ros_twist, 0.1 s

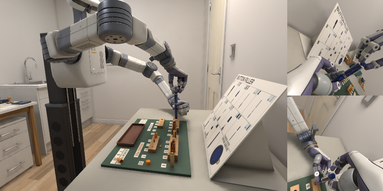R 543 30 983, 0 0 -100, 71 70 0, 21, tips 14 29 125, 24 65 125, 6 65 125, -10 41 66, -22 39 60. L 546 36 887, -39 -92 0, -92 39 0, 9, tips 16 -36 125, 24 -59 126, 7 -59 125, -10 -43 56, -22 -41 51. Base. Camera 570 -825 1121, -22 96 -18, 97 22 -3

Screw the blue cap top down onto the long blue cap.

right_twist: {linear: {x: -0.013, y: 0.004, z: -0.019}, angular: {x: 0.00, y: -0.01, z: 0.71}}
right_gripper: {position: 0.021}
right_thumb: {thumb_x: 0.000, thumb_y: 0.000, thumb_z: 0.000}
right_index: {index_x: 0.000, index_y: 0.000, index_z: 0.000}
right_middle: {middle_x: 0.000, middle_y: 0.000, middle_z: 0.000}
right_ring: {ring_x: 0.000, ring_y: 0.000, ring_z: 0.000}
right_little: {little_x: 0.000, little_y: 0.000, little_z: 0.000}
left_twist: {linear: {x: 0.000, y: 0.000, z: 0.000}, angular: {x: 0.00, y: 0.00, z: 0.00}}
left_gripper: {position: 0.000}
left_thumb: {thumb_x: 0.000, thumb_y: 0.000, thumb_z: 0.000}
left_index: {index_x: 0.000, index_y: 0.000, index_z: 0.000}
left_middle: {middle_x: 0.000, middle_y: 0.000, middle_z: 0.000}
left_ring: {ring_x: 0.000, ring_y: 0.000, ring_z: 0.000}
left_little: {little_x: 0.000, little_y: 0.000, little_z: 0.000}
cmd_vel: {linear: {x: 0.000, y: 0.000}, angular: {z: 0.00}}
